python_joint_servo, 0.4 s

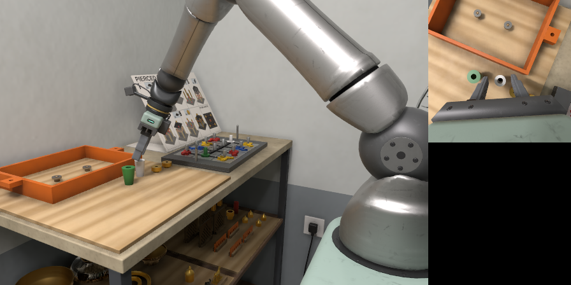R joints 1 41 -26 91 52 46 97, 657 -142 76, 36 20 -91, 47 -88 0, 50. Torso joints 477. Base. Camera 52 559 328, 46 -86 -24, -88 -47 1
arm.servo_j([0.019, 0.722, -0.458, 1.588, 0.914, 0.799, 1.686])
arm.gripper.move(0.050)
torso.move(0.477)
base.move(0.000, 0.000, 0.000)

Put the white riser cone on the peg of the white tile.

arm.servo_j([0.035, 0.752, -0.434, 1.598, 0.944, 0.764, 1.651])
arm.gripper.move(0.010)
